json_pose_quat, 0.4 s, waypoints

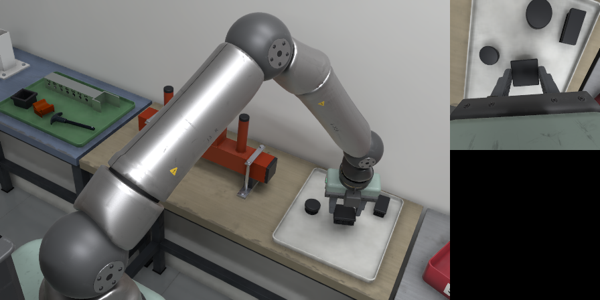R 610 -228 62, 24 4 -97, 37 -93 5, 48. Base. Camera -268 -363 882, 69 36 -63, 50 -86 6
{"arm": {"position": [0.610, -0.228, 0.062], "rotation": [0.003, 0.974, 0.190, 0.121], "gripper": 0.048}, "base": [0.000, 0.000, 0.000]}

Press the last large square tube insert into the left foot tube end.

{"arm": {"position": [0.570, -0.162, 0.094], "rotation": [0.092, 0.955, 0.283, 0.016], "gripper": 0.037}}
